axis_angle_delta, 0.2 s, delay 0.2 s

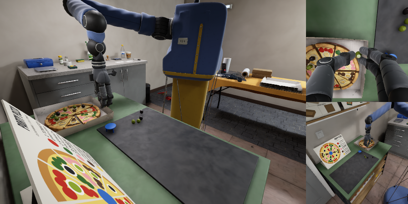R 665 -333 91, 1 0 -100, 45 89 1, 8, tips 0 -15 176, 15 15 178, -15 14 178. Base. Camera 1194 135 394, -85 -32 -41, -36 93 2

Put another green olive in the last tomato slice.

position: -1.8 -9.7 -0.6; rotation: -0.06 0.06 -1.00 5.1; gripper: 0.5; thumb: 0.0 0.1 0.0; index: 0.0 -0.1 -0.1; middle: 0.0 -0.1 0.0
base: 0.0 0.0 0.0
